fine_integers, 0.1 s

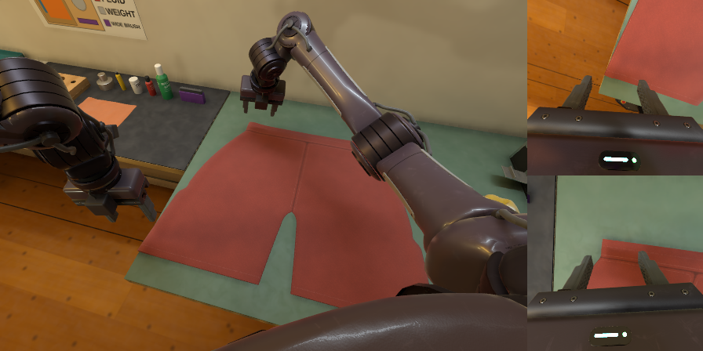R 705 -225 90, 38 -3 -92, -37 -92 -12, 67. L 453 133 115, 0 0 -100, -33 -94 0, 67. Base. Head -20 52. Camera 127 -26 569, 57 -21 -79, -34 -94 0
70548,-22484,9040,-29749,6154,-6000,6704,45261,13268,11511,30935,-5260,13,6736,0,0,0,-3500,9081

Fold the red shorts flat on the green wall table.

71646,-22290,7670,-30066,7280,-4662,5804,44695,12862,8960,30645,-6740,-10,5736,9,1,2,-3503,9080
